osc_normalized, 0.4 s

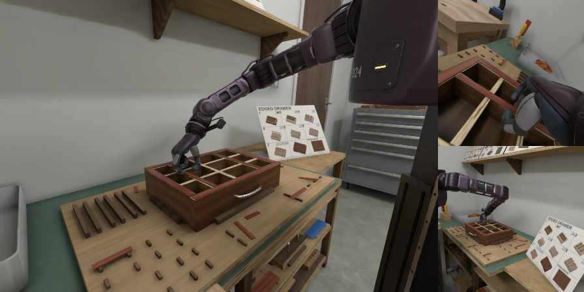R 465 -169 103, -14 11 -98, 64 77 0, 13, tips 15 22 90, 14 58 93, 5 36 62, -8 34 55, -18 33 50. Base. Camera 311 354 322, 12 -96 -25, -99 -13 0

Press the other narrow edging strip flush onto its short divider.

[0.005, 0.005, -0.046, 0.001, 0.000, -0.007, 0.69, 0.000, 0.000, 0.000, 0.000, 0.000, 0.000, 0.000, 0.000, 0.000, 0.000, 0.000, 0.000, 0.000, 0.000, 0.000, 0.000, 0.000, 0.000]
